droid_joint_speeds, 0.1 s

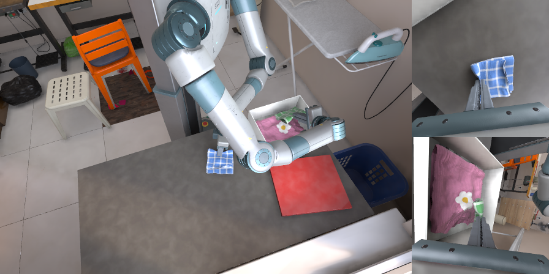R joints 43 21 -64 76 -83 79 1, 484 14 109, -47 61 -64, -39 50 77, 2. L joints 30 -10 -99 92 34 -88 120, 188 -236 15, -9 -13 -99, 28 -95 10, 4. Torso joints 829. Base. Camera 383 -759 1048, -24 48 -85, 94 34 -7

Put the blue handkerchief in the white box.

[0.05, 0.02, -0.07, -0.01, -0.16, -0.02, 0.04, 1.00, 0.00, 0.00, 0.00, 0.00, 0.00, 0.00, 0.00, 0.96, 0.000, 0.000, 0.000, 0.00]
